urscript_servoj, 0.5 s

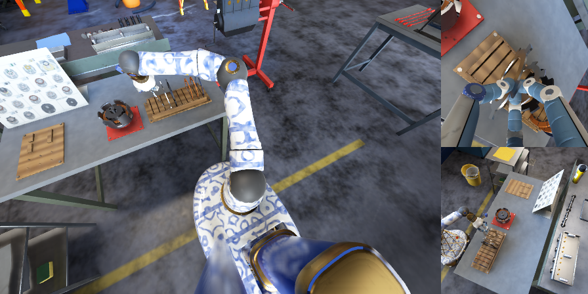R joints 26 64 87 87 83 -73 -41, 685 162 190, 59 -2 -81, 23 -95 19, 0, tips 0 -8 145, 4 5 145, -5 4 145. Torso joints 533. Base. Camera -3 121 688, 42 -21 -88, -45 -89 0
servoj([0.4468, 1.1215, 1.5150, 1.5237, 1.4461, -1.2732, -0.7180])
rq_move(255)
set_thumb([0.000, -0.008, 0.145])
set_index([0.004, 0.005, 0.145])
set_middle([-0.005, 0.004, 0.145])
set_torso([0.533])
set_base([0.000, 0.000, 0.0000])

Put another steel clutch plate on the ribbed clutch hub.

servoj([0.2550, 1.0555, 1.3920, 1.6007, 1.2588, -1.2636, -1.0140])
rq_move(162)
set_thumb([0.000, 0.028, 0.116])
set_index([-0.033, -0.019, 0.099])
set_middle([0.032, -0.019, 0.100])
